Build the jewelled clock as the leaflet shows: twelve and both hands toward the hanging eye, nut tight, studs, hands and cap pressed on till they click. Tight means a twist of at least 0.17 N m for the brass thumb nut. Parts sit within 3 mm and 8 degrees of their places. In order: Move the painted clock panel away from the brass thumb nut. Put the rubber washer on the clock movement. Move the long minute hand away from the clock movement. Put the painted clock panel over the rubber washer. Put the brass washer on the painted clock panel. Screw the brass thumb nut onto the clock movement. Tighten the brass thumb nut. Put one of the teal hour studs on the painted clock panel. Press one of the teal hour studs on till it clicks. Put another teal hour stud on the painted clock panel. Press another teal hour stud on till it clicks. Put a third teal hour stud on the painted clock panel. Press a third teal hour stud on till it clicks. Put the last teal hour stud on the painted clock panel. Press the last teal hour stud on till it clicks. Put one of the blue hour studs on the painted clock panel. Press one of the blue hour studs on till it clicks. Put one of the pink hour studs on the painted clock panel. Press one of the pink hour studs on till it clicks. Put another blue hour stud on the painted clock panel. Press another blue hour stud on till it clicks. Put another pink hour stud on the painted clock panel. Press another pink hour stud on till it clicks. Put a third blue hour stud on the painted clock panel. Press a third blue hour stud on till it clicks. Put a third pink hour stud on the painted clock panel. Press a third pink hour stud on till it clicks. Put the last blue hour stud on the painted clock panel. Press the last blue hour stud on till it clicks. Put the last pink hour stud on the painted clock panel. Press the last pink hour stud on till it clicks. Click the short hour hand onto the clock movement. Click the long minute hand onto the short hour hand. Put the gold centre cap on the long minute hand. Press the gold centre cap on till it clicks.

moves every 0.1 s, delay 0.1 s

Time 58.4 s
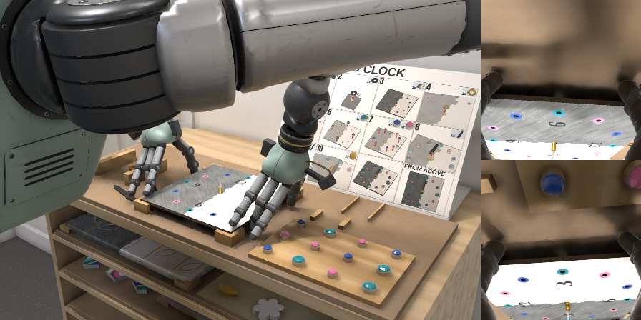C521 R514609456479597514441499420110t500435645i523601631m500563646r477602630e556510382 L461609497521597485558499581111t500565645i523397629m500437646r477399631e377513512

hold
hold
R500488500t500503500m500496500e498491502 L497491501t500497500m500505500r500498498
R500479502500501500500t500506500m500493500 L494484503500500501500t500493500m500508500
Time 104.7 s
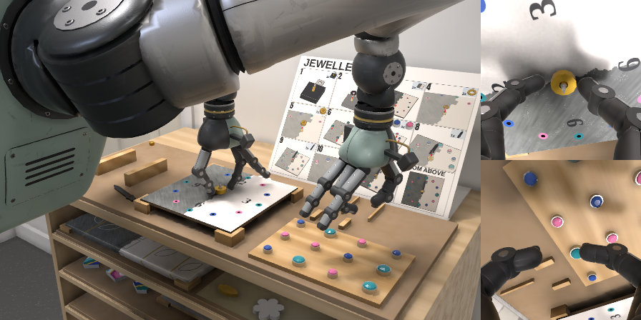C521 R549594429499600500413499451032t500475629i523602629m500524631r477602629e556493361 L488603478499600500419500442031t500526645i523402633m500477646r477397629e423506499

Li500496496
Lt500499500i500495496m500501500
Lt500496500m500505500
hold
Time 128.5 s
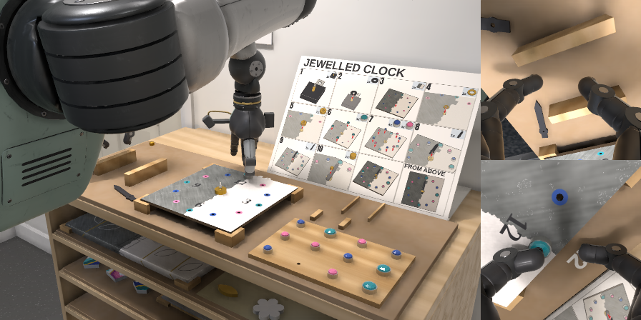C521 R501606500500600499490501599028t500477625i523599632m500523630r477602630e514508432 L424594522500600500587500549033t500526645i523399631m500475647r477398629e358494506

hold
R501510500501500500500t500498506
Rt500498507
R501509500
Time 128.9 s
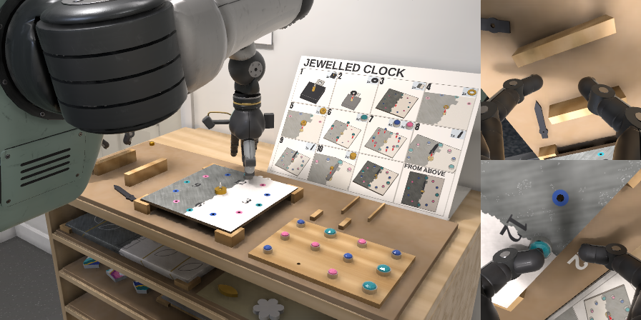C521 R501606500500600498490502600028t500477625i523600631m500523630r477602629e514508432 L424594522500600500587500549033t500526645i523399631m500475647r477398629e358494506

R501504500
R500499500t500498508
R501494500t500497507
R502490497501498500500
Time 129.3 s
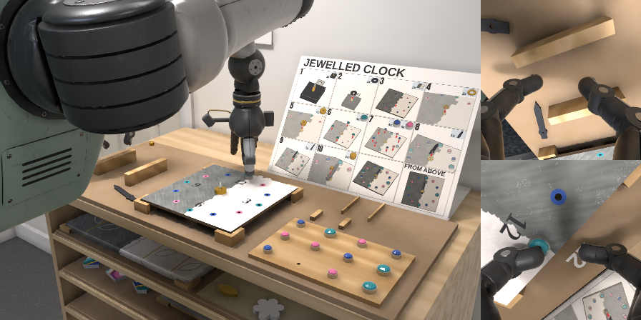C521 R501605500500600499490501599029t500476630i523600631m500523630r477602629e514508432 L424594522500600500587500549033t500526645i523399631m500475647r477398629e358494506

R507490486501491500500e513486490
R514491473501482500500t500501498
R521495461501474500500t500502496
R526498453500467500500t500502496
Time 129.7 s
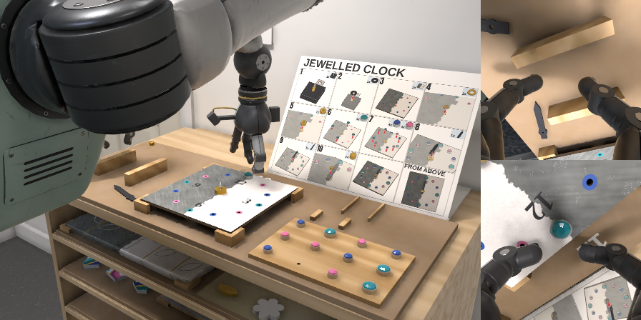C521 R507602491501600500466500594030t500475632i523600631m500523630r477602629e525500423 L424594522500600500587500549033t500526645i523399631m500475647r477398629e358494506

R529499450500463500500
R528499450500463500500e530483463
R529500449500463500500e527484461
R529500448499462500500e528493458
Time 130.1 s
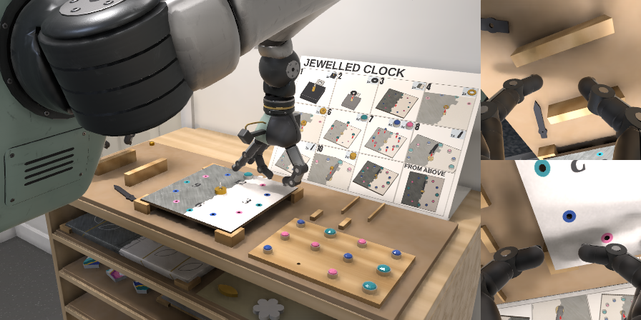C521 R518602472501600500425500567029t500476629i523600631m500523630r477602629e536494411 L424594522500600500587500549033t500526645i523399631m500475647r477398629e358494506

R529499447499462500500e529501454
R530499449499463500500e527505452
R529500451500465500500e523508453
R525502456500468500500e518509457
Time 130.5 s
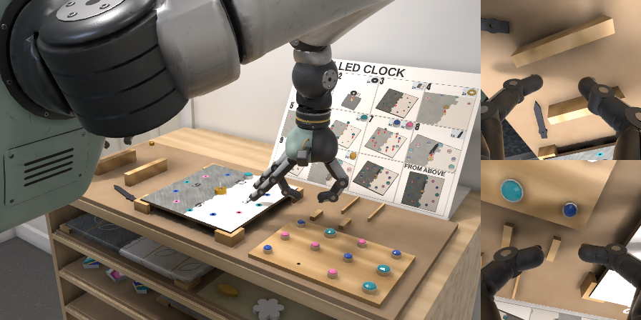C521 R533602448500600500400500510029t500476629i523600631m500523630r477602629e552494384 L424594522500600500587500549033t500526645i523399631m500475647r477398629e358494506

R517508469499477500500e511510474
R509514483499488499500e507514489
R503511494500495499500
R500504498
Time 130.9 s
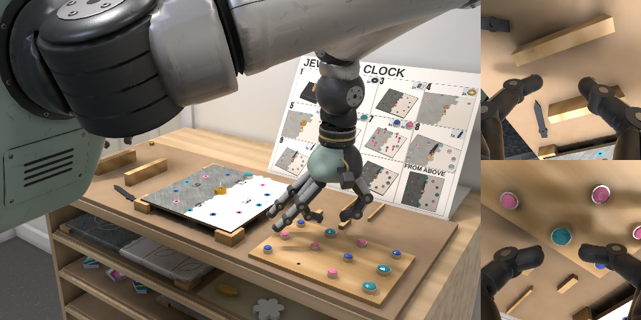C521 R538606439500600500401500487029t500476629i523600631m500523630r477602629e555497376 L424594522500600500587500549033t500526645i523399631m500475647r477398629e358494506

hold
hold
hold
hold
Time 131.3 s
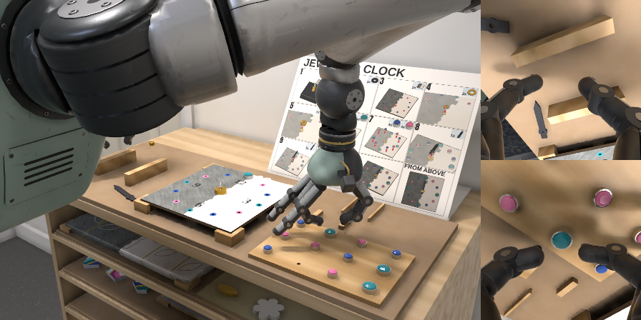C521 R538606439500600500401500486029t500476629i523600631m500523630r477602629e556498375 L424594522500600500587500549033t500526645i523399631m500475647r477398629e358494506

hold
R499499501
hold
hold
hold
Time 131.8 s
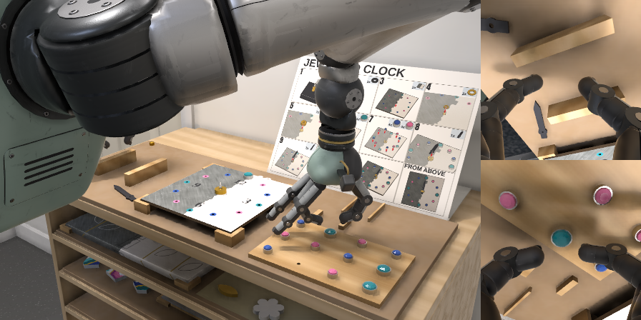C521 R538606439500600500401500486029t500476629i523600631m500523630r477602629e555498376 L424594522500600500587500549033t500526645i523399631m500475647r477398629e358494506

R499507499499500501500
R498514499
R498515499
R499512499
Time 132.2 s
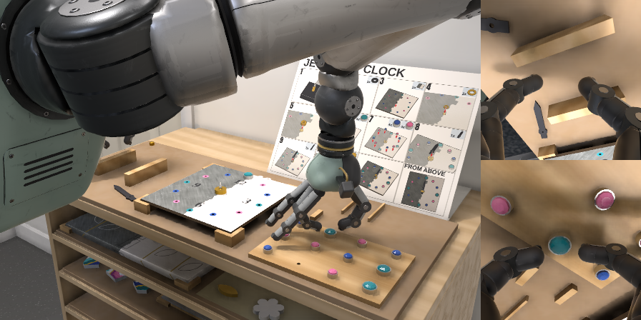C521 R537611439499600499401499486029t500476629i523600631m500523630r477602629e555501378 L424594522500600500587500549033t500526645i523399631m500475647r477398629e358494506

R500507499
hold
Ri500502498m500500501
hold
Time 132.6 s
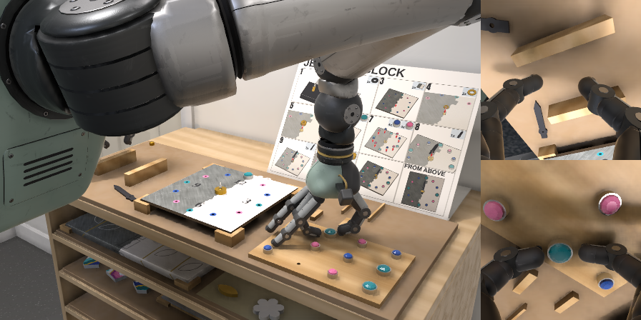C521 R537612439500600499401499486029t500476628i523600631m500523630r477602629e556502378 L424594522500600500587500549033t500526645i523399631m500475647r477398629e358494506

Rt500501500m500497500r500499501
Rt500504498i500499500m500492497r500496504
Rt500508497i500496503m500486494r500494505
Rt500509497i500493505m500487494r500494505
Rt500508498i500492506m500491497r500494505
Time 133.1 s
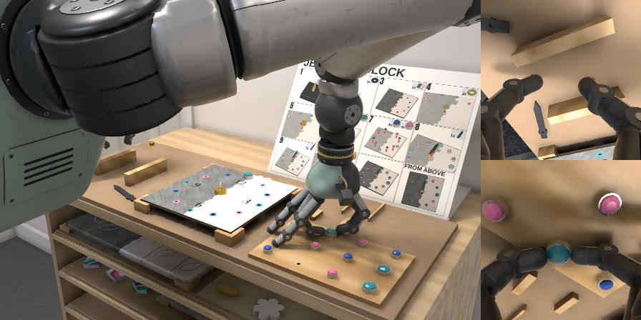C521 R537612439499600499401498486017t500480627i523598633m500515627r477598633e556502378 L424594522500600500587500549033t500526645i523399631m500475647r477398629e358494506

Ri500492506m500491497r500494505
Rt500508497m500490496r500494505
Ri500493505r500492506
Ri500493505
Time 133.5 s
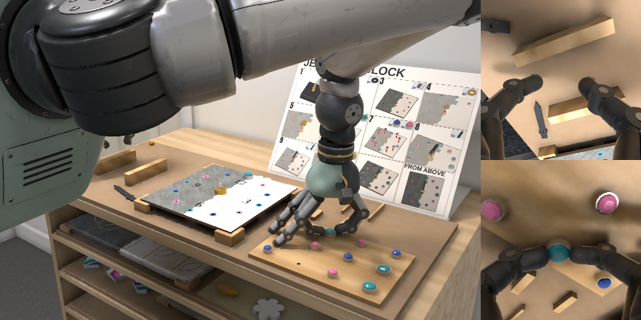C521 R537612439498600499401498486016t500481628i523596635m500514629r477596635e556502378 L424594522500600500587500549033t500526645i523399631m500475647r477398629e358494506

Rt500508496
hold
R501498499
R501493499
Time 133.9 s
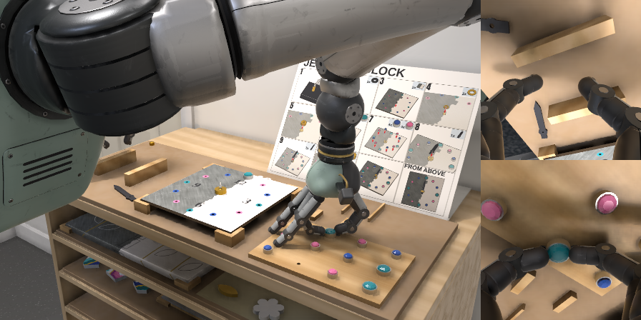C521 R537612439497600499401497486016t500481628i523593637m500515629r477594636e556502378 L424594522500600500587500549033t500526645i523399631m500475647r477398629e358494506

R501485498t500510496m500488494
R499478499
R491471505
R482469512e492482513
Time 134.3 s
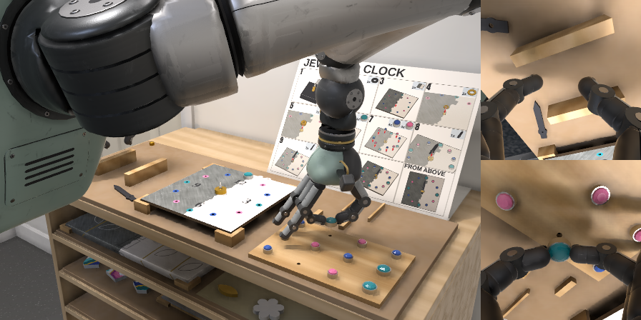C521 R537605439499600499401499487016t500482628i523585642m500515630r477589640e555499376 L424594522500600500587500549033t500526645i523399631m500475647r477398629e358494506

R468479523e487486530
R455493533e483495545
R449499538e478500552
R449499538e475502551
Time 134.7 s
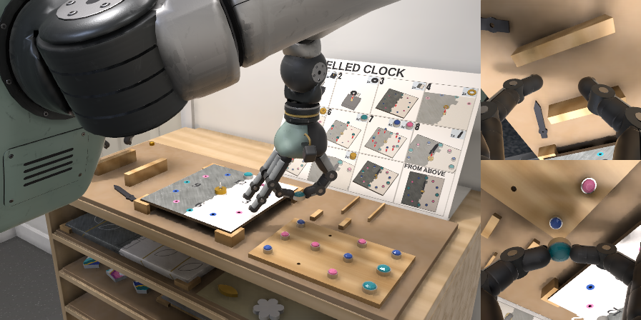C521 R519598453500600499401500486016t500482629i523585642m500515630r477589640e548493393 L424594522500600500587500549033t500526645i523399631m500475647r477398629e358494506

R449500536e472503549
R450499536e468503547
R450499536
R450499536
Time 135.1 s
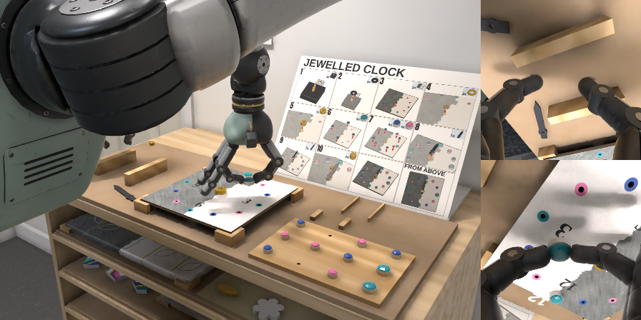C521 R496598469500600499401500487016t500482629i523585642m500515630r477589640e534495413 L424594522500600500587500549033t500526645i523399631m500475647r477398629e358494506

R449499536
R450500536
R454501534m500486492e454506532
R460504528
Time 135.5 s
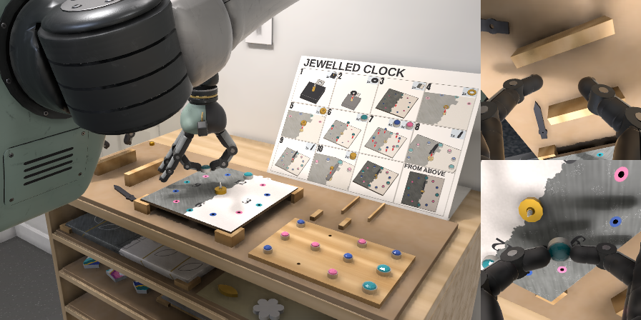C521 R474598485500600498401500487016t500482629i523585643m500515630r477589640e514498429 L424594522500600500587500549033t500526645i523399631m500475647r477398629e358494506

R476512517
R491520506
R500515500
hold
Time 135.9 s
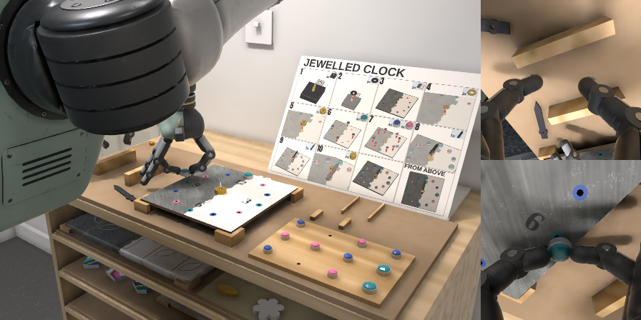C521 R468605490500600499401500486016t500482629i523585643m500515630r477589640e507503434 L424594522500600500587500549033t500526645i523399631m500475647r477398629e358494506

hold
hold
R500499499
hold
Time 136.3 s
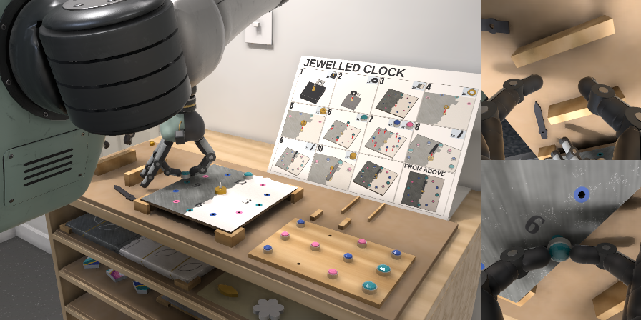C521 R468605490500600499401500486016t500482629i523585643m500515630r477589640e507503434 L424594522500600500587500549033t500526645i523399631m500475647r477398629e358494506

hold
R501499498
R501499498
hold
hold
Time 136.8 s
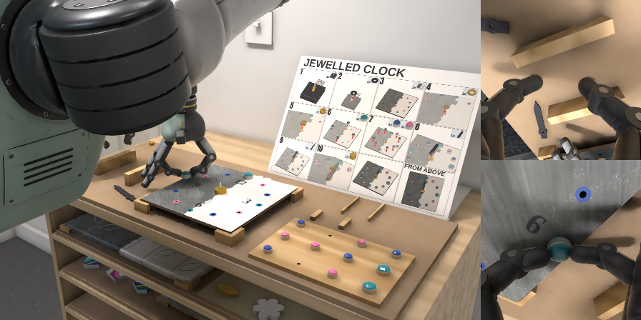C521 R468605490500600499401500486016t500482629i523585643m500515630r477589640e508503434 L424594522500600500587500549033t500526645i523399631m500475647r477398629e358494506

R501503499
R502506499
R501506499
R500504499
R500503498
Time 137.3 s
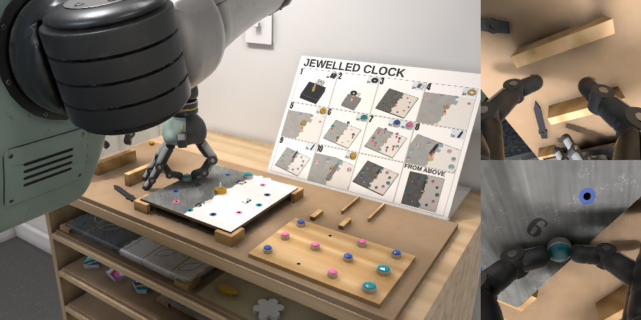C521 R469607490500600499401500486016t500482628i523585643m500515630r477589640e508504434 L424594522500600500587500549033t500526645i523399631m500475647r477398629e358494506

hold
hold
R500500498
R499499498
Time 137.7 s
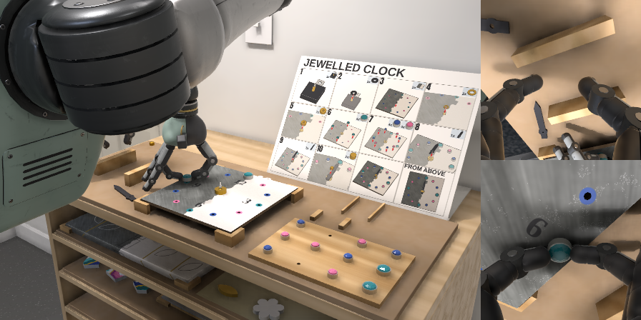C521 R469607490500600499401500486016t500482628i523585643m500515629r477589640e508504434 L424594522500600500587500549033t500526645i523399631m500475647r477398629e358494506

R499498498
R500498498
R500500498
R500502498
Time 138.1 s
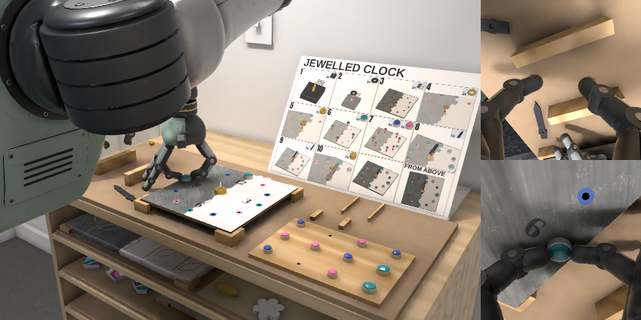C521 R468607490500600499401500486016t500482628i523585643m500515630r477589640e508504434 L424594522500600500587500549033t500526645i523399631m500475647r477398629e358494506

hold
hold
hold
hold
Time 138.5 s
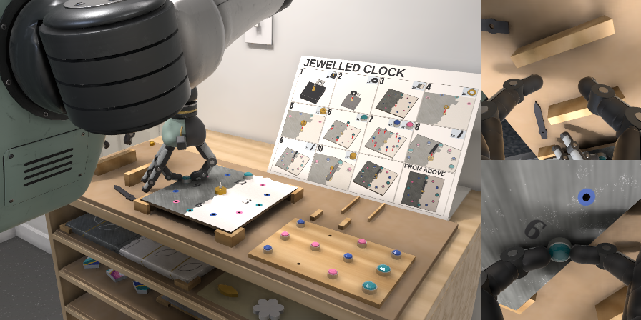C521 R468608490500600499401500486016t500482628i523585643m500515630r477589640e508504434 L424594522500600500587500549033t500526645i523399631m500475647r477398629e358494506

hold
hold
R500499498
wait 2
Rt500506497i500503498m500489494
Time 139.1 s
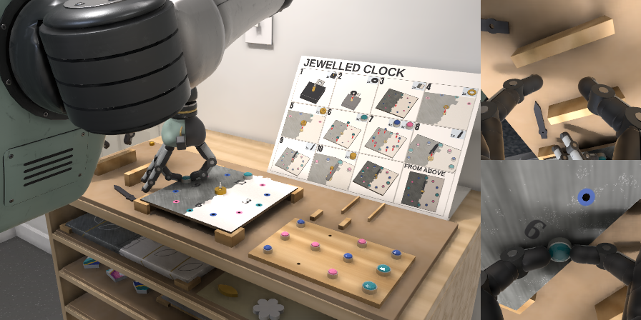C521 R468608490500600499401500486016t500482629i523585643m500515630r477589640e508504434 L424594522500600500587500549033t500526645i523399631m500475647r477398629e358494506

Rt500502499i500501499m500496498
Rt500499500i500501500m500500501
Rm500501500
Rt500499500
Rm500501499
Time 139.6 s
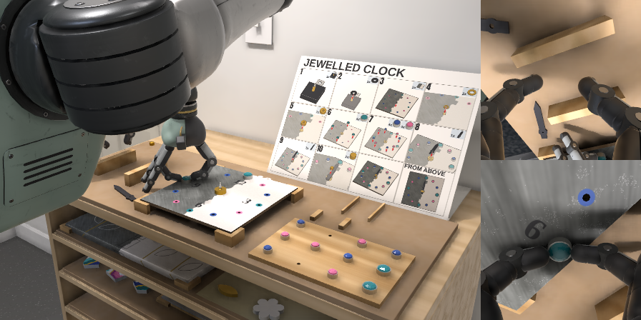C521 R468608490500600499401500486019t500480629i523584643m500517630r477589640e508504434 L424594522500600500587500549033t500526645i523399631m500475647r477398629e358494506

R500493498t500497500i500502499m500503500r500502499
R499487498t500494500i500507495m500506500r500506496
R493489497500499500500t500495500i500510493r500509493
R486495496t500498500i500510493m500503500
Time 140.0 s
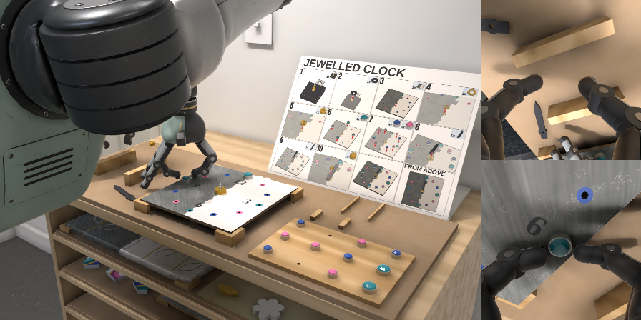C521 R468605490500600499401500486024t500478629i523588641m500520630r477590639e508503434 L424594522500600500587500549033t500526645i523399631m500475647r477398629e358494506

R487500497i500508494r500505496
R492504498r500504497
R497507498i500506495r500504497
R499508498i500506495r500504497
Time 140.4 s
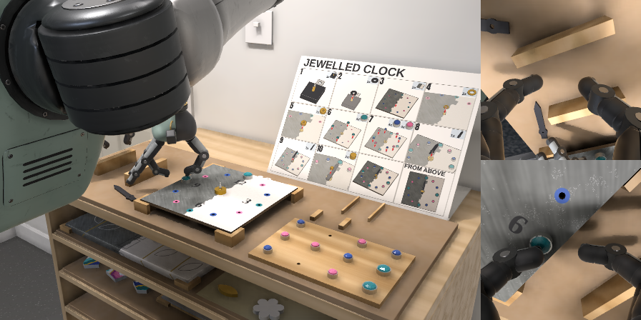C521 R463605489500600499401500485029t500476628i523597634m500523630r477596635e505503435 L424594522500600500587500549033t500526645i523399631m500475647r477398629e358494506

R500509498r500504496
R499512498t500499502r500504496
Rt500498504i500501499
R498509497
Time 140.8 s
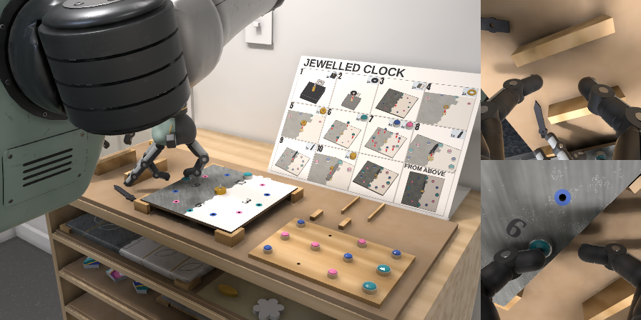C521 R464606489501600500401501486027t500478625i523602630m500523630r477598634e505504435 L424594522500600500587500549033t500526645i523399631m500475647r477398629e358494506

Rt500497506
Rt500497507
R498508497t500497508i500502498
R498503497t500496508
R498498497t500496509
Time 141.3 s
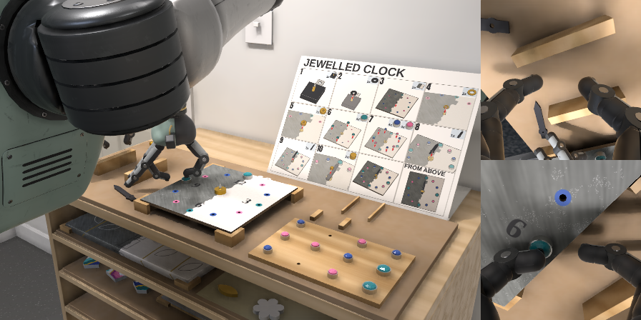C521 R464606489501600500401501486027t500477626i523601631m500523630r477597634e504504436 L424594522500600500587500549033t500526645i523399631m500475647r477398629e358494506

R499494497t500495508
R501490497e503491497
R507486491e509489494
R513484484t500501498e517489490
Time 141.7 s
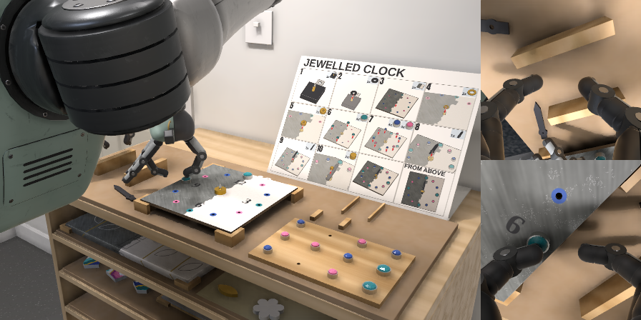C521 R463603489500600499401500485032t500473634i523601631m500523630r477597634e507500434 L424594522500600500587500549033t500526645i523399631m500475647r477398629e358494506

R524490472t500503495
R533496462500499501500
R538499457
R540499454500499500500e541493466
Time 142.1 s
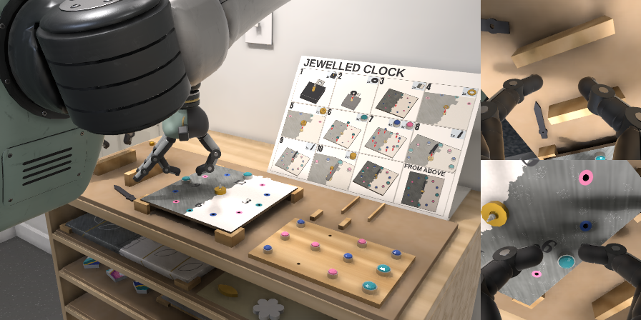C521 R475599476499600499401499485029t500476630i523601631m500523630r477597634e524497423 L424594522500600500587500549033t500526645i523399631m500475647r477398629e358494506

R541500453
R540500454499499500500
R540499453499499500500
R540499454500499500500e531496453
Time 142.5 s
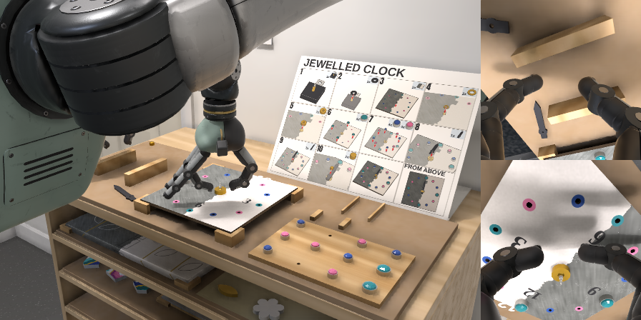C521 R491600458499600499401499483029t500476629i523601631m500523630r477597634e537496410 L424594522500600500587500549033t500526645i523399631m500475647r477398629e358494506

R541500453
R541500453499499500500
R541500452
R540499454500499499500
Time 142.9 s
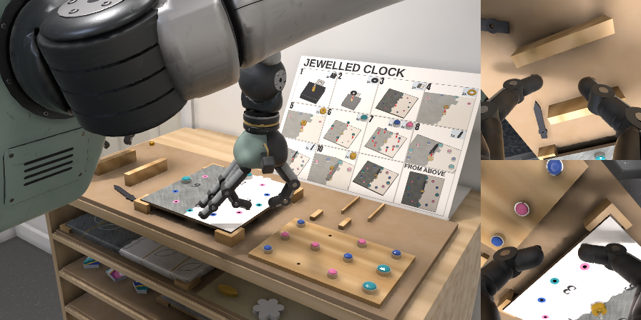C521 R511599436499600499402499482029t500476629i523601631m500523630r477597634e554496380 L424594522500600500587500549033t500526645i523399631m500475647r477398629e358494506

R540500454500499499500e513504440
R540500454e508506439
R540499454499499500500e504510438
R540500453
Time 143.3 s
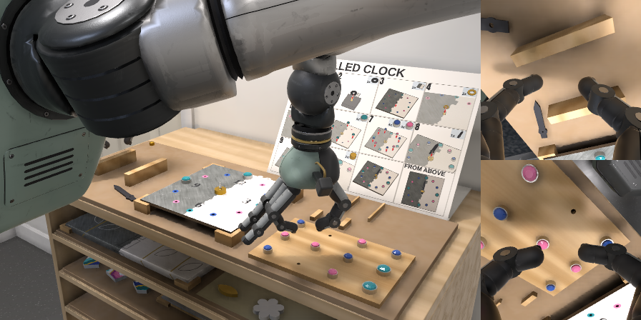C521 R529599416499600499402499481029t500476629i523601631m500523630r477597634e558499351 L424594522500600500587500549033t500526645i523399631m500475647r477398629e358494506

R537501456
R532504462500499499500
R520513477
R507519492
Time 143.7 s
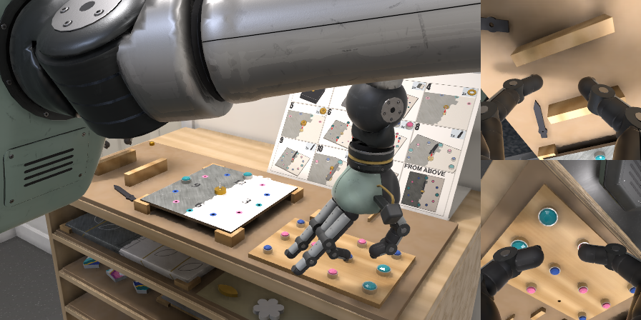C521 R543600400499600500402499479029t500476629i523601631m500523630r477597634e556506332 L424594522500600500587500549033t500526645i523399631m500475647r477398629e358494506

R501514499r500504496
hold
hold
hold
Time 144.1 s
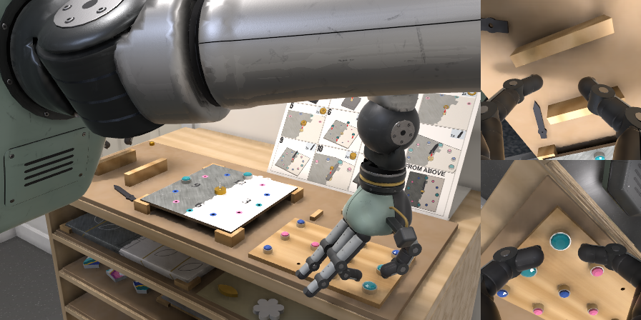C521 R546606399499600499402499479029t500476629i523601631m500523630r477597634e556508331 L424594522500600500587500549033t500526645i523399631m500475647r477398629e358494506

Rr500504497
hold
hold
R499500501r500504496
